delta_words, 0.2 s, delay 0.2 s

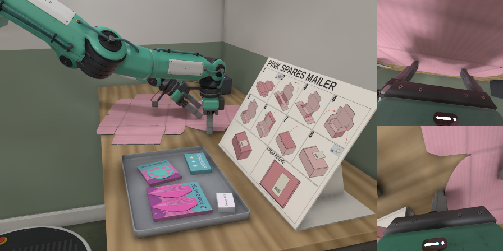R 68 424 1048, 0 100 0, 0 0 100, 0. L 36 418 1248, 75 67 0, 0 0 100, 110. Base. Camera 436, 0 36 93, 100 0 0

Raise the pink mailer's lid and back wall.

R right 1 up 15 away 14 tipaway 4 L left 2 down 7 away 1 tipleft 1 B500500500
